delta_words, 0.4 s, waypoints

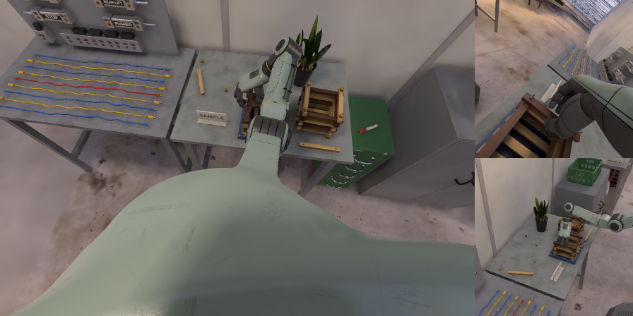R 52 728 612, 3 100 -3, -100 3 6, 23, tips 21 37 148, 29 79 149, 5 78 148, -14 48 80. Base. Camera 878, 0 90 44, 100 0 0

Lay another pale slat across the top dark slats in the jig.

R right 49 up 56 near 21 tipaway 1 cw 11 tipleft 1 open 5t500497500i502500502m502502501r500500500 B500500500
